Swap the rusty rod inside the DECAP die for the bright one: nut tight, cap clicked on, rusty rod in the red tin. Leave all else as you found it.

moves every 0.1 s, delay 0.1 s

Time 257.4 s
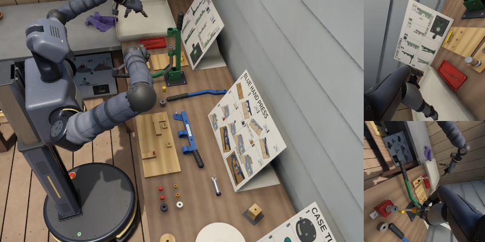C548 R463737545545587522457500590000t515538624i516555626m506544568r490542559l479540554e472677438 L440740660497589545400500494070t515512623i516398625m506457575r490460566l478461559e345724623

R499515499
R500517498
R500521497
R500524496r500500501l500500501e504507503
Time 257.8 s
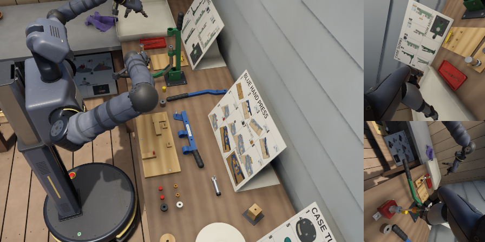C548 R463744545545587522457500590000t515538624i516555626m506544568r490542559l479540554e474679439 L440740660497589545400500494070t515512623i516398625m506457575r490460566l478461559e345724623

R501524496
R500522497i501495498
R500517498l501500500
R501511499t500504499i500496499
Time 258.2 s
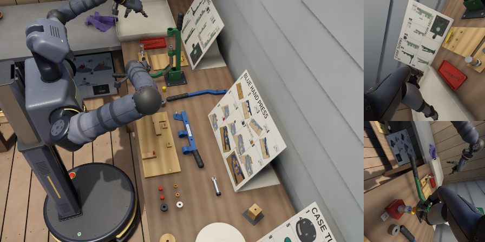C548 R463755543545587522457500590000t515538624i516555625m506544568r490542560l478540555e476684440 L440741660497589545400500494070t515512623i516398625m506457575r490460566l478461559e345724623

R500506500t500501500i500499500l500500499
R500503500t500499500i500501500l499500500
Rt500498500i500502500
Rt500497500i499503500
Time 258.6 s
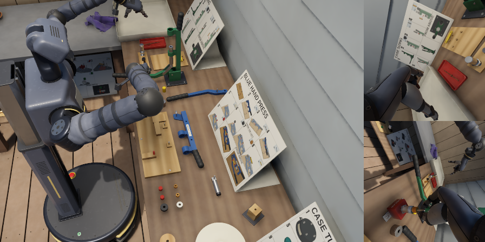C548 R463757543545587522457500590000t515537625i516556626m506544568r490542560l478540555e477686441 L440741660497590545400500494070t515512623i516398625m506457575r490460566l478461559e345724623

Rt500496500i499505500
Rt500492500i499509500m500500502r500500502l501500502
hold
Rm500500502r500500502
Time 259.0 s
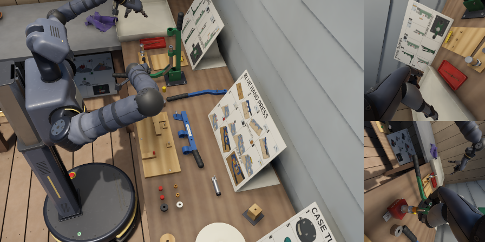C548 R463757543545587522457500590006t515532625i515561625m506544568r490542561l478540555e477686441 L440741660497589545400500494070t515512623i516398625m506457575r490460566l478461559e345724623

Rm500500502r500500502l500500502
R500498500t500498500i500502500m500500502r500500502
R500489500499500501500t500490500i500509500m500500502r500500502
R502481499498500502500t500491500i500509500m500500502
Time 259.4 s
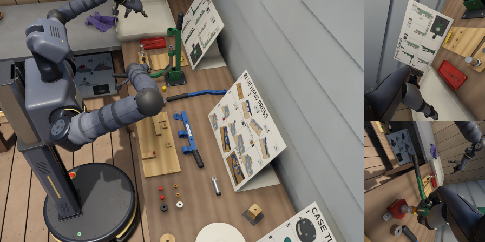C548 R463756543545587521457500590014t515527625i515567626m507544572r490542564l478540558e477686441 L440741660497589545400500494070t515512623i516398625m506457575r490460566l478461559e345724623

R514485495496500508500r500499501l501499501e502503488
R527498490493500515500m500500502r500499501e514528483
R535518486492500519500e520545485
R536534486491500520500e519550492
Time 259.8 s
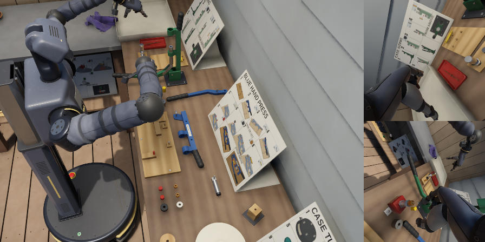C548 R471753540531594514457500590026t515519624i515575626m507544574r490541565l479539559e479688436 L439741660498590545400500494070t515512623i516398625m506457575r490460566l478461559e344724623

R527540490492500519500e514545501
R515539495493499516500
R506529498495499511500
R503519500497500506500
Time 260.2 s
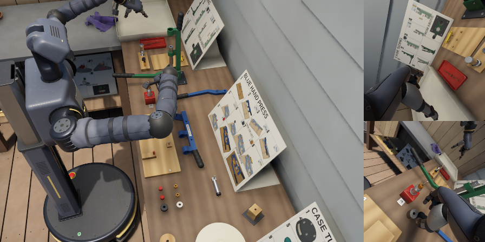C548 R480770536505600503457500590026t515519624i515575626m507544574r490541566l479539559e485708436 L440741660497590545400500494070t515512623i516398625m506457575r490460566l478461559e345724623

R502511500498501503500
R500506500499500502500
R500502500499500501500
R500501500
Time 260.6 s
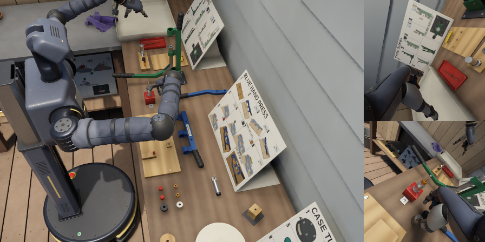C548 R480774536500600500457500590026t515519624i515575626m507544574r490541566l479539559e486713438 L440740660497589545400500494070t515512623i516398625m506457575r490460566l478461559e345724623

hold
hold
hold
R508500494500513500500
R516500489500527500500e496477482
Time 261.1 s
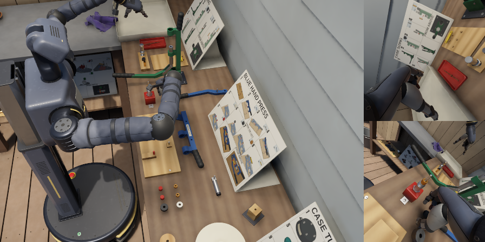C548 R480774536500600500457500590026t515519624i515575626m507544574r490541566l479539559e486714438 L440740660497589545400500494070t515512623i516398625m506457575r490460566l478461559e345724623

R520499485501532500500e493468482
R519499485501532500500
R515499489500527500500
R511499493500520500500
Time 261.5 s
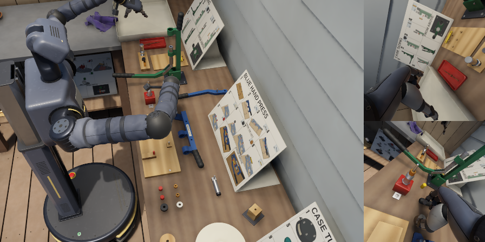C548 R488774531500600500499500600026t515519624i515575626m507544574r490541566l479539559e483702431 L440740660497589545400500494070t515512623i516398625m506457575r490460566l478461559e345724623

R507500495500512500500
R504500497500507500500
R502500498500504500500
R501500499500502500500
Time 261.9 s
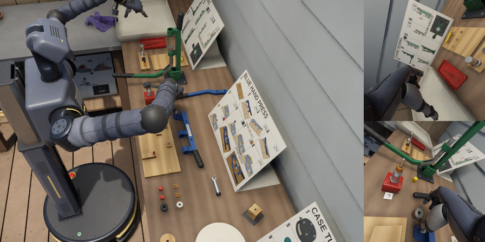C548 R492774528500600500521500598026t515519624i515575626m507544574r490541566l479539559e481695431 L440741660497589545400500494070t515512623i516398625m506457575r490460566l478461559e345724623

hold
hold
hold
R501508500
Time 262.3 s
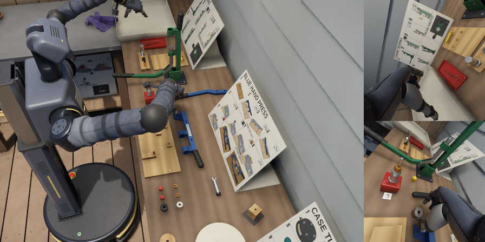C548 R492774528500600501522500597026t515519624i515575626m507544574r490541566l479539559e481694431 L440741660497589545400500494070t515512623i516398625m506457575r490460566l478461559e345724623

R502517500t500505500i500495500
R502520499t500506500e502504507
R501516499t500506500i500494500e502504506
R500508500t500505500i500494500
